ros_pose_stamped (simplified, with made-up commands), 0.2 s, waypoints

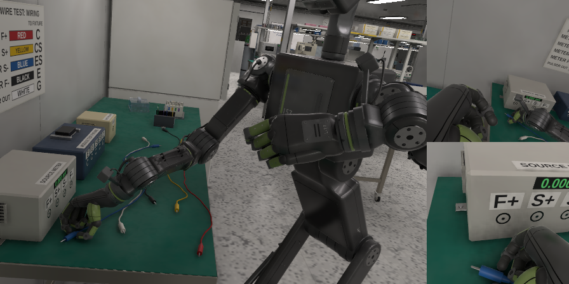R 656 -122 0, 41 24 -88, 50 -86 -1, 8, tips 17 30 106, 18 64 108, 6 43 74, -10 41 65, -21 39 59. L 420 204 334, -11 -81 -58, -98 19 -8, 14, tips 17 -27 107, 18 -67 108, 6 -44 74, -10 -40 66, -21 -39 60. Base. Camera 831 623 512, -56 -77 -31, -83 55 13
right_pose: {position: {x: 0.6560, y: -0.1215, z: -0.0004}, orientation: {x: -0.936, y: -0.253, z: -0.236, w: 0.067}}
right_gripper: {position: 0.0081}
right_thumb: {thumb_x: 0.0174, thumb_y: 0.0305, thumb_z: 0.1065}
right_index: {index_x: 0.0179, index_y: 0.0636, index_z: 0.1076}
right_middle: {middle_x: 0.0064, middle_y: 0.0435, middle_z: 0.0744}
right_ring: {ring_x: -0.0100, ring_y: 0.0407, ring_z: 0.0654}
right_little: {little_x: -0.0208, little_y: 0.0388, little_z: 0.0592}
left_pose: {position: {x: 0.4196, y: 0.2045, z: 0.3344}, orientation: {x: 0.550, y: -0.698, z: 0.318, w: 0.330}}
left_gripper: {position: 0.0138}
left_thumb: {thumb_x: 0.0173, thumb_y: -0.0266, thumb_z: 0.1067}
left_index: {index_x: 0.0177, index_y: -0.0674, index_z: 0.1076}
left_middle: {middle_x: 0.0062, middle_y: -0.0435, middle_z: 0.0739}
left_ring: {ring_x: -0.0099, ring_y: -0.0403, ring_z: 0.0659}
left_little: {little_x: -0.0214, little_y: -0.0392, little_z: 0.0599}
base: {forward: 0.0000, left: 0.0000, turn_left: 0.000}

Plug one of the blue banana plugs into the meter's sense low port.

right_pose: {position: {x: 0.6557, y: -0.1214, z: -0.0022}, orientation: {x: -0.936, y: -0.253, z: -0.236, w: 0.067}}
right_gripper: {position: 0.0087}
right_thumb: {thumb_x: 0.0174, thumb_y: 0.0298, thumb_z: 0.1063}
right_index: {index_x: 0.0179, index_y: 0.0637, index_z: 0.1077}
right_middle: {middle_x: 0.0064, middle_y: 0.0435, middle_z: 0.0745}
right_ring: {ring_x: -0.0100, ring_y: 0.0408, ring_z: 0.0652}
right_little: {little_x: -0.0206, little_y: 0.0388, little_z: 0.0586}
left_pose: {position: {x: 0.4197, y: 0.2043, z: 0.3343}, orientation: {x: 0.550, y: -0.698, z: 0.318, w: 0.330}}
left_gripper: {position: 0.0139}
left_index: {index_x: 0.0177, index_y: -0.0675, index_z: 0.1077}
left_middle: {middle_x: 0.0061, middle_y: -0.0435, middle_z: 0.0740}
left_ring: {ring_x: -0.0099, ring_y: -0.0404, ring_z: 0.0660}
left_little: {little_x: -0.0211, little_y: -0.0392, little_z: 0.0600}
